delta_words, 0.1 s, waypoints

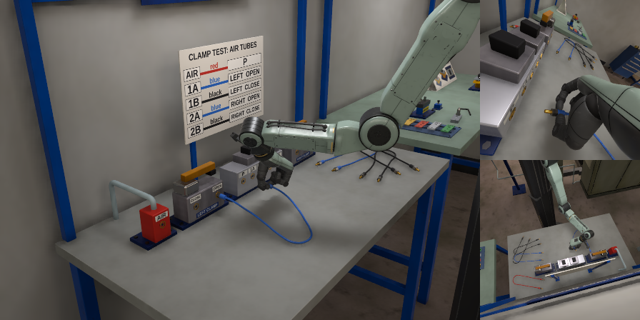R 84 641 1301, -14 99 7, 81 7 58, 0, tips 21 42 128, 31 66 130, 8 52 78, -13 50 69. Base. Camera 689, -1 38 92, 100 2 0

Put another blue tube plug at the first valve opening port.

R right 24 up 11 away 14 tipnear 1 ccw 10 tipleft 2t505515493i496488492m500502499r499502499 B500500500
